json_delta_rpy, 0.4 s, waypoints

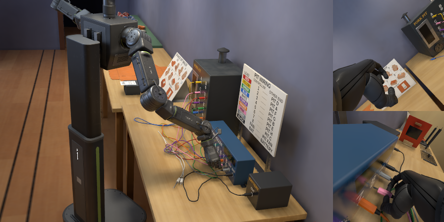R 211 -655 36, 33 -6 -94, -49 -86 -12, 3, tips 15 27 90, 17 48 92, 6 38 53, -8 36 46, -19 35 42. L 400 298 353, 29 -17 -94, -82 47 -34, 13, tips 14 -22 90, 14 -58 92, 5 -37 62, -8 -34 55, -18 -33 50. Base. Camera -1005 -1518 994, 64 65 -42, 73 -68 5

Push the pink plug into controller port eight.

{"right": {"position": {"x": 0.9, "y": -2.9, "z": -1.4}, "rotation": {"roll": -2.8, "pitch": -4.9, "yaw": 0.4}, "grip": 0.00, "thumb": {"thumb_x": 0.8, "thumb_y": 7.0, "thumb_z": -2.5}, "index": {"index_x": 0.2, "index_y": -7.9, "index_z": -4.3}, "middle": {"middle_x": 0.0, "middle_y": 0.2, "middle_z": 0.7}, "ring": {"ring_x": -0.1, "ring_y": 0.2, "ring_z": -0.2}, "little": {"little_x": 0.3, "little_y": 0.0, "little_z": -0.1}}, "left": {"position": {"x": 0.1, "y": 0.0, "z": 0.0}, "grip": 0.17, "thumb": {"thumb_x": 0.0, "thumb_y": 0.2, "thumb_z": 0.0}, "index": {"index_x": 0.0, "index_y": -0.2, "index_z": 0.0}, "middle": {"middle_x": 0.0, "middle_y": 0.3, "middle_z": -0.2}, "ring": {"ring_x": 0.0, "ring_y": 0.0, "ring_z": -0.3}, "little": {"little_x": 0.1, "little_y": -0.1, "little_z": 0.1}}}
